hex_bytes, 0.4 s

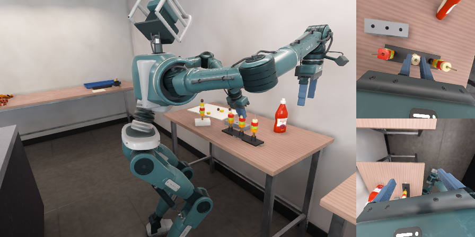R 445 211 723, 0 100 0, -69 0 -72, 110. L 326 388 1069, 36 91 22, 52 -1 -85, 22. Base. Camera 518, -2 34 94, 100 6 0

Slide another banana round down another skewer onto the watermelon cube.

8008008008008008000007FB8077FE81280E808ABB800800800
